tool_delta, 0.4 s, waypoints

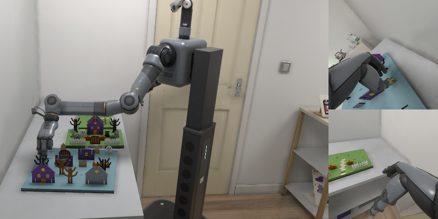R -139 687 2140, -19 85 -50, -86 10 50, 96, tips 17 -13 122, 29 106 123, 6 107 125, -18 107 121. L -470 680 1313, 0 100 -3, -6 3 100, 21, tips 17 -28 123, 25 -66 125, 6 -66 125, -13 -40 67. Base. Camera 764, 3 32 95, 100 -9 0

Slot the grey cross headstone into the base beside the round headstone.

R500500500500500500500t500500500 L500502511500500499492t500496501i499506500m500505500r500500500 B500500500
